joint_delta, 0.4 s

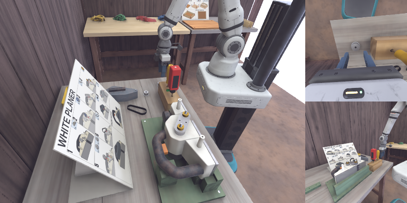R joints -3 18 139 0 23 -13, 397 18 76, 0 0 -100, -27 96 0, 46. Torso joints 519. Base. Camera 444 856 537, 0 -78 -63, -100 -3 4

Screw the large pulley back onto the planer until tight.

R503525507494468502500 B500500500
